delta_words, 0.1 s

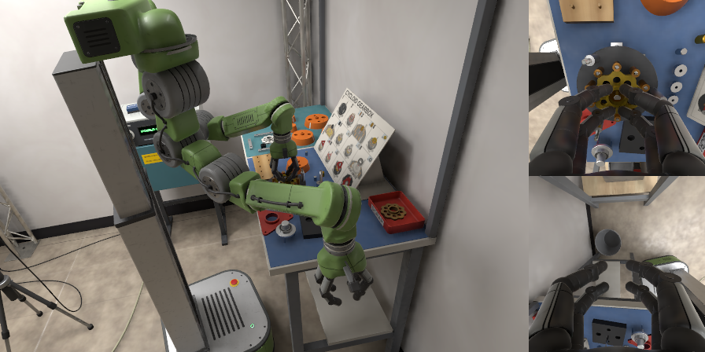R 110 628 453, 10 99 2, -98 10 -15, 25, tips 18 -20 146, 18 21 147, -18 21 147, -18 -20 147. L 6 666 978, 0 100 0, 99 0 11, 8, tips 19 10 146, 18 -14 146, -18 -9 145, -18 10 146. Base. Camera 759, -6 56 83, 99 11 0

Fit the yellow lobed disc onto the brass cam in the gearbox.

R right 0 tipaway 0i500500500m500500500r500500500 L down 6 away 1 tipaway 0 close 8t499495498i500510496m500506498r500492497 B500500500
